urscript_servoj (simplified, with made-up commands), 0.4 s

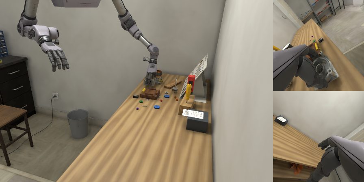R joints -40 8 138 0 -40 0, 322 -291 341, 35 -7 -93, 93 13 34, 96, tips 15 -12 123, 26 105 124, 5 106 125, -16 106 122, -40 102 103. L joints -17 38 67 90 -53 -99, 229 465 63, -1 0 -100, -57 82 0, 77, tips 14 -3 125, 25 -94 126, 5 -95 125, -12 -41 57, -27 -38 53. Torso joints 752. Base. Camera 1273 -666 658, -66 63 -41, 68 73 3
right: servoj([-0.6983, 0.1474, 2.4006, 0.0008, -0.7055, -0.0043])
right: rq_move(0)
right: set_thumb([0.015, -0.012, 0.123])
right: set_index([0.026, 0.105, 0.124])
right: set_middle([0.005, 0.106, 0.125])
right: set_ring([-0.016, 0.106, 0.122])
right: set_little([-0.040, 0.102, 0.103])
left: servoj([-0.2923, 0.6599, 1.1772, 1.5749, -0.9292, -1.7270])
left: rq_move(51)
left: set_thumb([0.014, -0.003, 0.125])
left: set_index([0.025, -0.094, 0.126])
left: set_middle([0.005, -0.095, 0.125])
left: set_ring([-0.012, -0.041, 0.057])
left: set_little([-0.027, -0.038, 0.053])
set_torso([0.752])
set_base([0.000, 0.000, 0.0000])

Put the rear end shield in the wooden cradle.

right: servoj([-0.6980, 0.1447, 2.4006, 0.0003, -0.7057, -0.0069])
left: servoj([-0.2292, 0.5688, 1.3523, 1.3216, -0.9948, -1.5001])
left: rq_move(90)
left: set_thumb([0.017, -0.032, 0.123])
left: set_index([0.024, -0.080, 0.127])
left: set_middle([0.005, -0.078, 0.124])
left: set_ring([-0.011, -0.041, 0.056])
left: set_little([-0.027, -0.039, 0.052])
set_base([0.000, 0.000, 0.0001])
